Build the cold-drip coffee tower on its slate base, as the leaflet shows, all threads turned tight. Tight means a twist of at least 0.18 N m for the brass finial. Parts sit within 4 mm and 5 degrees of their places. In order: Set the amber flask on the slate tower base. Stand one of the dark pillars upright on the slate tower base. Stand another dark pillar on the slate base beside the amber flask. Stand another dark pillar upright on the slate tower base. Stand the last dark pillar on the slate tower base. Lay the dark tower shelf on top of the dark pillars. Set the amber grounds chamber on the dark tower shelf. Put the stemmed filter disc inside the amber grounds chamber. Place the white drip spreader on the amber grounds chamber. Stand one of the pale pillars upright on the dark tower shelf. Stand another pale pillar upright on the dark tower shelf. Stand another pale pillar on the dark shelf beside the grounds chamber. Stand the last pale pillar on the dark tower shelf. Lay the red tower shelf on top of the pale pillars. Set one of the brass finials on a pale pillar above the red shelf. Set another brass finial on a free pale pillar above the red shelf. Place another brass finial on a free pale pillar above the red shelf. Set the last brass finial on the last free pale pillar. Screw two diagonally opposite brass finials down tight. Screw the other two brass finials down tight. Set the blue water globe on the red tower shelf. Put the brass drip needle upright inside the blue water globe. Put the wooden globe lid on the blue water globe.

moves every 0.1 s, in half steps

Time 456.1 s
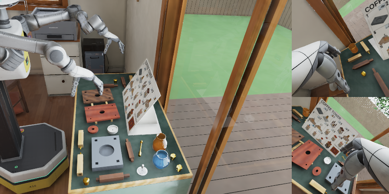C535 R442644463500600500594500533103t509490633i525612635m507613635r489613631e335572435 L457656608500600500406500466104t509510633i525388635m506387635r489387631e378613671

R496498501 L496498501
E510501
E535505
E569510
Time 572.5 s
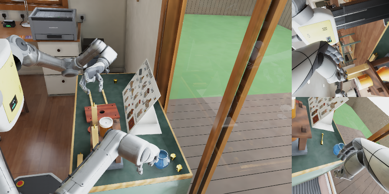C535 R512677388500600500555500584039t514522634i525578636m507578635r489544571e437638305 L448647476531542415593505536039t514477634i526422635m507421635r489456571e393667558

L491454633505474507500e430450571
L496466636505472507500e427450565
L500476637504470509500e429454555
L506486638506468509500e434460544
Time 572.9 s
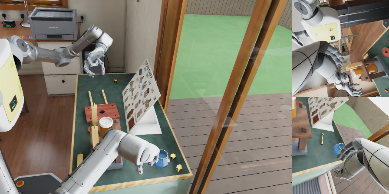C535 R512677388500600500555500584039t514522634i525578636m507578635r489544571e437638305 L449641505545547424583509555039t514477634i526422635m507421635r489456571e377657572

L511496637506468509500e438464534
L512508637506466509500e443468527
L517518636508464510500e450472522
L519526635508462510500e460478516
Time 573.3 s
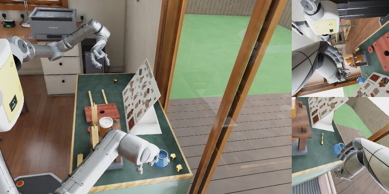C535 R512677388500600500555500584039t514522634i525578636m507578635r489544571e437638305 L453643533559553439567511574039t514477634i526422635m507421635r489456571e365651578

L522534631508462510500e467482512
L523542627510462510500e476484509
L525546626510462510500e484486507
L527552624510460510500e493490505
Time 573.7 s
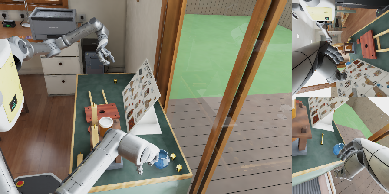C535 R512677388500600500555500584039t514522634i525578636m507578635r489544571e438638305 L458652561568561459544511589039t514477634i526422635m507421635r489456571e359647581

L530558623510460510500e504492503
L535562616509462508500e516496499
L542566611509464508500
L555572599508464510500
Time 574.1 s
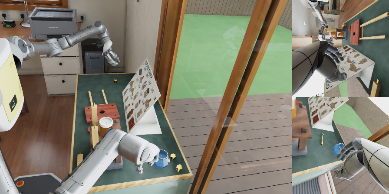C535 R512677388500600500555500584039t514522634i525578636m507578635r489544571e438638305 L467665586572567480520509598039t514477634i526422635m507421635r489456571e362646581

L570578586510464510500
L588578557511466508500
L605576524509468508500
L614572491509470508500
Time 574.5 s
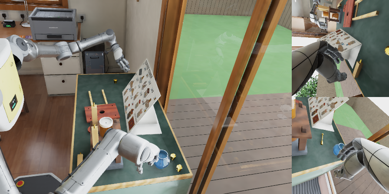C535 R512677388500600500555500584039t514522634i525578636m507578635r489544571e438638305 L486681596570572498497505600039t514477634i526422635m507421635r489456571e378648576

L618564465509472508500
L607558455507476506500
L593552456505480503500
L564548468506486501500
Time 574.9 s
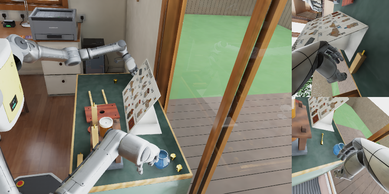C535 R512677388500600500555500584039t514522634i525578636m507578635r489544571e437638305 L507694589566574511482501598039t514477634i526422635m507421635r489456571e395652568

L535544481504492501500
L512534490
hold
hold
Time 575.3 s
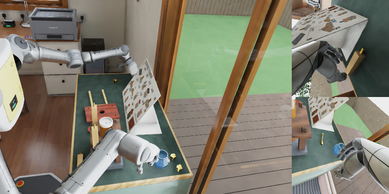C535 R512677388500600500555500584039t514522634i525578636m507578635r489544571e437638305 L510699588565574513480500598039t514477634i526422635m507421635r489456571e399654564

hold
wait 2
L497498495
hold
hold
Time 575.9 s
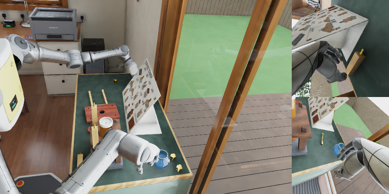C535 R512677388500600500555500584039t514522634i525578636m507578635r489544571e437638305 L510699587565574514480500598039t514477634i526422635m507421635r489456571e399654564

hold
L498514498t500498500i500502500m500502500
L498530498t500496500
L498538498t501489498i499506499m500505499r500500498
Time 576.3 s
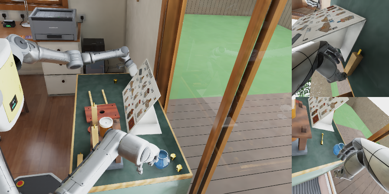C535 R512677388500600500555500584039t514522634i525578636m507578635r489544571e437638305 L510703587565574513480500598036t514475634i526423635m507423635r489456571e400655563

L498534500500498500500t500498500i500501500m500501500r500501500
L498528498t499503500i500499500r500500501
L498520498
L498510500
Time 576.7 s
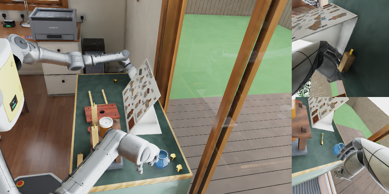C535 R512677388500600500555500584039t514522634i525578636m507578635r489544571e437638305 L510709587565574514479500598034t515474634i526424635m507424635r489457571e401656561

hold
hold
Lt500499500i500501500m500501500
Lt501496500i500504500m500504500
L496500499
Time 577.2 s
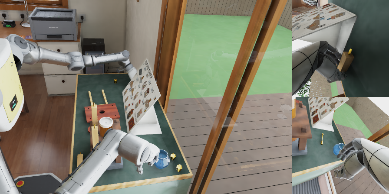C535 R512677388500600500555500584039t514522634i525578636m507578635r489544571e437638305 L510710588565574514479500598031t515473634i525426635m507426635r489456572e402656561

Lt501496500i500504500m500504500
Lt500497500i500505500m500504500
Lt500497500m500504500
Lt500497500i501505500m500505500
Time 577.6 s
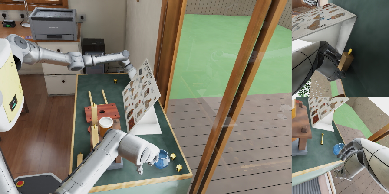C535 R512677388500600500555500584039t514522634i525578636m507578635r489544571e437638305 L510710587565574514479500598023t515469634i525430635m507431635r489456572e402656561

Lt500497500i501505500m500505500
Lt500501500i500505500m500499500
L496498499i500506500
L496488499t501493499i500504499m500504499r500500499
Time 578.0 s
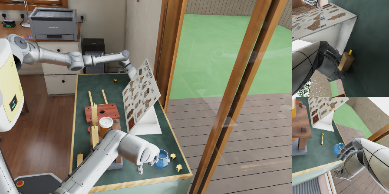C535 R512677388500600500555500584039t514522634i525578636m507578635r489544571e437638305 L510709587565574514479500598023t515471634i526434636m507431635r489456572e402656561

L496472501t502478494i499509497m499512496r500500497e497488514
L485446505495502503500t504467488i497513494m499516493
L467428514491502506500t503474491i498512496m499512495r500500497
L437416526484502509500t503474490i498513495m499513494r500500497
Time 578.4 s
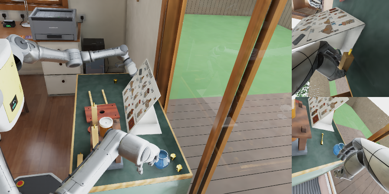C535 R512677388500600500555500584039t514522634i525578636m507578635r489544571e437638305 L505699589563577510480504598018t516468634i526434636m506433635r489456568e397653565

L415412536479502512500t503471489i498515495m499514494r500500497
L401408537475504513500t503468487i497516494m500516493r500500497
L401406522474504517500t503466486i497517493m500517492r500499497
L417400487473506521500t503466486r500499497
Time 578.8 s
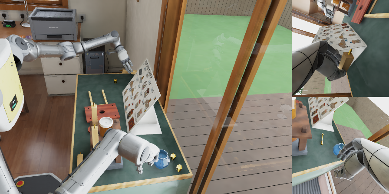C535 R512677388500600500555500584039t514522634i525578636m507578635r489544571e437638305 L486680594554584496480518596018t516468634i525434635m507433635r489456564e385647575

L441394449473506523500t503467486r500499497
L466396419472508527500t503466486r500499497e491466514
L483402403474508529500t503466486e512466509
L498406393475510532500t503467486r500499499e533468499
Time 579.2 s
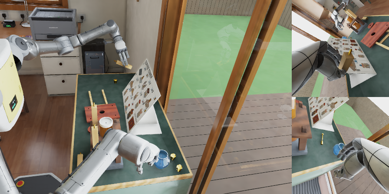C535 R512677388500600500555500584039t514522634i525578636m507578635r489544571e437638305 L479660577537590478480531593018t516468634i525434635m507433635r489454561e381640579

L505412389477510534500t503467486r500499499e549472492
L512416384478510536500t503466486e562472484
L516420381480510537500t503467486e572474478
L519424377484512538500t503467486e581470472
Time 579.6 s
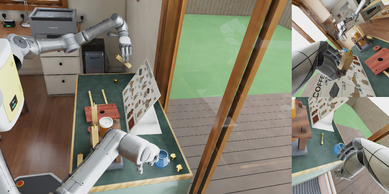C535 R512677388500600500555500584039t514522634i525578636m507578635r489544571e438638305 L481644553511592463477538590018t516467634i525434635m507433635r489454560e391634577

L520430375488512538500t503467486e585470466
L518436373492512539500t503467486e584472460
L517442371494512540500t503467486e583472454
L513452366498512540500t503467486e582476448
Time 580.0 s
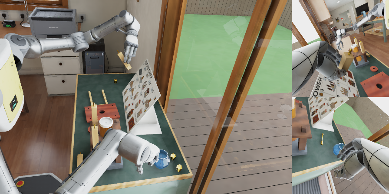C535 R512677388500600500555500584039t514522634i525578636m507578635r489544571e437638305 L484631526480589459474535590018t516467634i525434635m507433635r489454560e407628569

L510464363500512539500t503467486e581478443
L506480362504512538500t503467486
L504494360507510534500t503467486
L500516361510510533500t503467486
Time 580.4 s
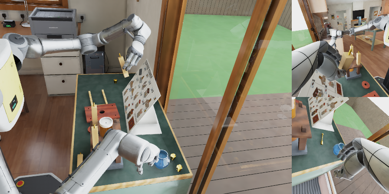C535 R512677388500600500555500584039t514522634i525578636m507578635r489544571e437638305 L484628497454582466474524594018t516467634i525434635m507433635r489454560e423625557

L495534364510510531500t503467486
L490554371510508529500t503467486
L486566379513508525500t503467486
L484576382514508523500t503467486e537528430
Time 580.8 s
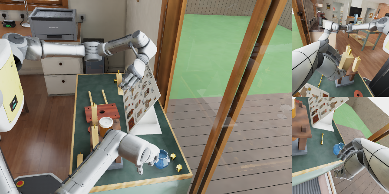C535 R512677388500600500555500584039t514522634i525578636m507578635r489544571e437638305 L482640471435573478477509597018t516467634i525434635m507433635r489454560e433630543

L484578390514506521500t503467486i498516494
L486578409511504515500t503467486
L487572432506502509500t503467486
L492560462503500505500t503467486
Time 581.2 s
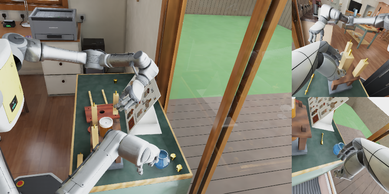C535 R512677388500600500555500584039t514522634i525578636m507578635r489544571e437638305 L479655453427566485480500598018t516467634i527434635m507433635r489454560e438636530

L493546484t503467486m498518491
L496524497t503467486
Lt502474491i497512496m499514494
Lt501476492i497511496m500513494
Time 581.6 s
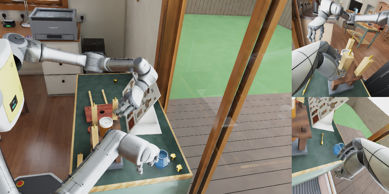C535 R512677388500600500555500584039t514522634i525578636m507578635r489544571e437638305 L479660452427566485480500598018t516468634i526434635m507433635r489454560e438640528

L498498502t501476492
Lt501476491
Lt501476491
L497498504t501476491
L497498505t501476492
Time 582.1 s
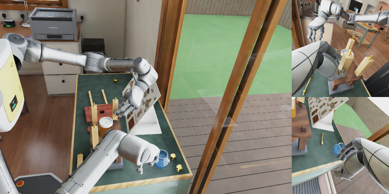C535 R512677388500600500555500584039t514522634i525578636m507578635r489544571e437638305 L479660452427567485480500598018t516468634i525434635m507433635r489454560e438640528

Lt501476492
Lt501476492
Lt501476492
Lt501476492
L498500502500498498500t501476492m499512495
L498504502500496498500t501476492
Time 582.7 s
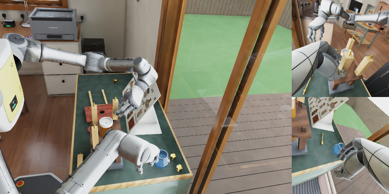C535 R512677388500600500555500584039t514522634i525578636m507578635r489544571e437638305 L479660452427567485479500598018t515468634i525434635m507433635r489454560e438640529

L498508502500496498500t501476492
L498510502t501476492
L498510502t501476492
L498510502t501476492
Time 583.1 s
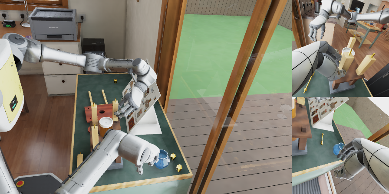C535 R512677388500600500555500584039t514522634i525578636m507578635r489544571e437638305 L479663452428568484477500597018t515468634i525434635m507433635r489454560e437641529

L498510502t500476492
L496510501t500476492
L496510501t500476492
L498510502t500476492i499510497
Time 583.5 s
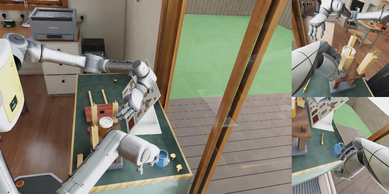C535 R512677388500600500555500584039t514522634i525578636m507578635r489544571e437638305 L479665452428568484477500597019t515468634i525434635m507433635r489454560e437642529

L498510502t500476492
L498506502t500476492
Lt500474491i498511496m499513494
Lt501471489i498513495m499515493
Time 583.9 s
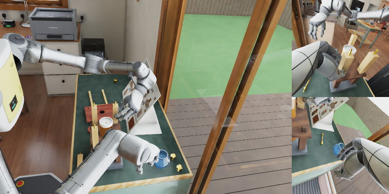C535 R512677388500600500555500584039t514522634i525578636m507578635r489544571e437638305 L479666452428568483477500597018t516468634i526434635m506433635r489454560e436643529

Lt501468487i498515495m499517492
L498498502t502466486
Lt502466486
Lt501466486i497515494
Lt501466486
Lt501466486
Lt501466486
Lt501466486
Lt501466486
Lt501466486
Lt500481494i498509497m500510496
L498500502t500498500i500501500m500501500
L498502502t500501500i500499500m500499500
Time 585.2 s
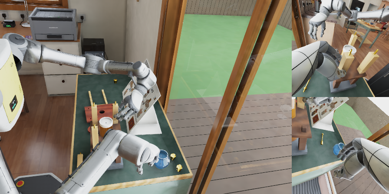C535 R512677388500600500555500584039t514522634i525578636m507578635r489544571e437638305 L480666452428568484477500597020t515469634i526433636m506433635r489454560e437643529

hold
Lt500500499i500499500m500499500
Li500499500
L496498501t499504500i500496500m500496500
Lt499507500i500492500m500491500r500502505
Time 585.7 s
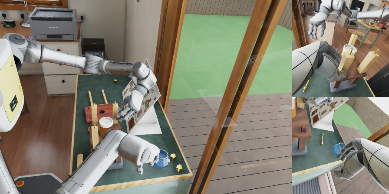C535 R512677388500600500555500584039t514522634i525578636m507578635r489544571e437638305 L479667452428568484477500597024t515471634i526431635m506430635r489454560e436643529

Lt498510500i500489500m500489500
Lt498510500i500488500m500489500r500501507
Lt498509500i500489500m500490500r500501506
Lt498509500i500489500m500489500r500501505
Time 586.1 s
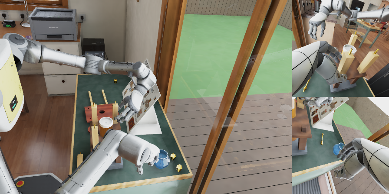C535 R512677388500600500555500584039t514522634i525578636m507578635r489544571e437638305 L479667452428568484477500597050t513483634i526416636m506417635r489456568e436643529

Lt499507500i500492500r500501503
Lr500500502
hold
hold
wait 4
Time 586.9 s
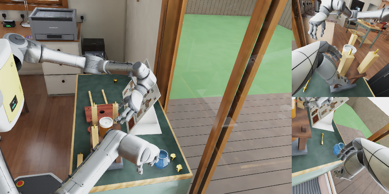C535 R512677388500600500555500584039t514522634i525578636m507578635r489544571e437638305 L479667452428568484477500597065t512490634i526409636m506409635r489456571e436643529

L504490503
L515472505
L529452516501500496500
L538436532502498492500
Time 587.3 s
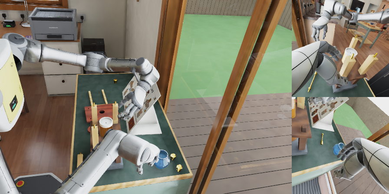C535 R512677388500600500555500584039t514522634i525578636m507578635r489544571e437638305 L484660454429569484477500597065t512490634i526409636m506409635r489456571e439639527

L527446559505498485500
L494478589507498477500
L461516610508498469500
L440540612509498465500e417524616
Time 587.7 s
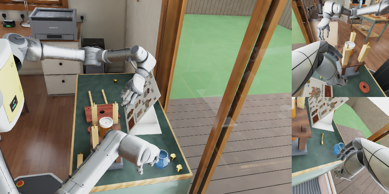C535 R512677388500600500555500584039t514522634i525578636m507578635r489544571e437638305 L483659473443581486475499597065t512490634i526409636m506409635r489456571e433636540

L431550604510496461500e404528611
L429556596510496461500e391532602
L426560591510496461500
L426566591512496462500
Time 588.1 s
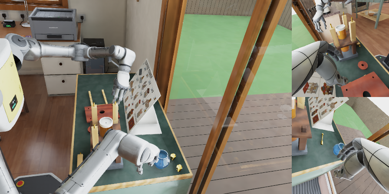C535 R512677388500600500555500584039t514522634i525578636m507578635r489544571e437638305 L469672493469595492472499596065t512490634i526409636m506409635r489456571e410642563

L425568589512498462500
L425566587509498465500
L430562580508498471500
L441554567507498477500
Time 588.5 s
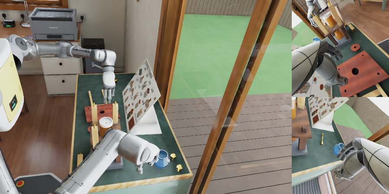C535 R512677388500600500555500584039t514522634i525578636m507578635r489544571e437638305 L456685511493600498470500595065t512490634i526409636m506409635r489456571e381646577

L455542552505498485500
L468530536504500491500
L481520523503500495500
L490508510
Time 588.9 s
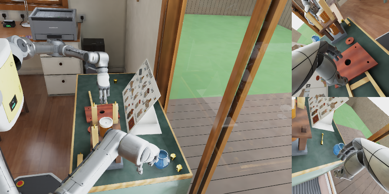C535 R512677388500600500555500584039t514522634i525578636m507578635r489544571e437638305 L450691518500600500469500595065t512490634i526409636m506409635r489456571e367645580

hold
hold
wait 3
L498498498
L499498496
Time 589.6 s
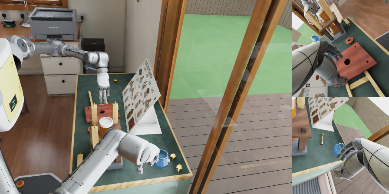C535 R512677388500600500555500584039t514522634i525578636m507578635r489544571e438638305 L450691518500600501469499595065t512490634i526409636m506409635r489456571e367645580

hold
hold
hold
B500496500
B500485500
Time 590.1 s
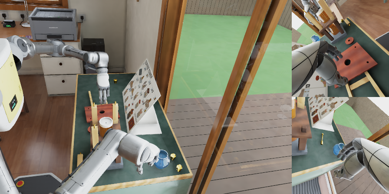C535 R512677388500600500555500584039t514522634i525578636m507578635r489544571e438638305 L450691517500600500469500595065t512490634i526409636m506409635r489456571e367645580

B500469501
B501456502
B501453502
B501459501
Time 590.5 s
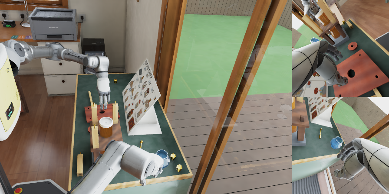C535 R516677372500600500554500584039t514522634i525578636m507578635r489544571e441638290 L453691502500600501469499595065t512490634i526409636m506409635r489456571e370645565

B500473500
hold
hold
L496502509
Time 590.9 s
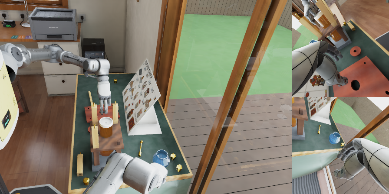C535 R517677366500600500554500584039t514522634i525578636m507578635r489544571e443638284 L455691496500600501469499595065t512490634i526409636m506409635r489456571e371645558

hold
hold
hold
hold
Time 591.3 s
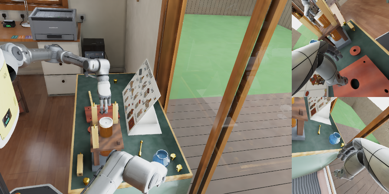C535 R518677366500600500554500584039t514522634i525578636m507578635r489544571e443638284 L455691496500600501469499595065t512490634i526409636m506409635r489456571e371645558

hold
hold
hold
L496486511
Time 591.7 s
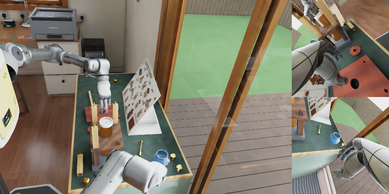C535 R517677366500600500554500584039t514522634i525578636m507578635r489544571e443638284 L455691496500600501469499595065t512490634i526409636m506409635r489456571e371645558

L492476527
L486482556
L481498582
L479508588
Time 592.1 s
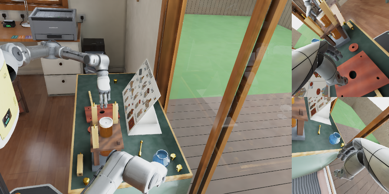C535 R517677366500600500554500584039t514522634i525578636m507578635r489544571e443638284 L452689507500600501469500595065t512490634i526409636m506409635r489456571e365639561

L482512578
L486510558
L489506541
L494502521
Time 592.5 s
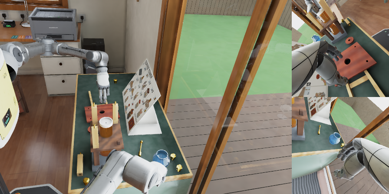C535 R517677366500600500554500584039t514522634i525578636m507578635r489544571e443638284 L450691520500600500469500595065t512490634i526409636m506409635r489456571e360636562

hold
hold
hold
B500496500
B500483500
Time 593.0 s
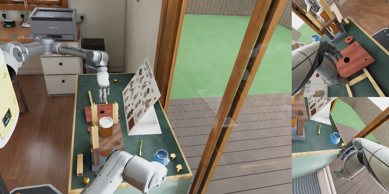C535 R517677366500600500554500584039t514522634i525578636m507578635r489544571e443638283 L449691521500600500469500595065t512490634i526409636m506409635r489456571e359636562

B500467500
B500455501
B500451501
L499496496500500500500 B500455500
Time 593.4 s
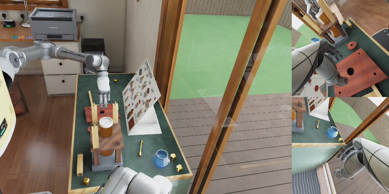C535 R521677349500600500554500584039t514522634i525578636m507578635r489544571e446638267 L453691504500600501469499595065t512490634i526409636m506409635r489456571e363636546

B500468500
B500486500
hold
hold
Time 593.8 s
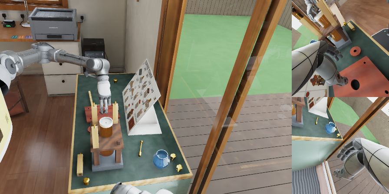C535 R523677342500600500554500584039t514522634i525578636m507578635r489544571e449638259 L454691496500600500469500595065t512490634i526409636m506409635r489456571e364636537

hold
L500496492
hold
hold
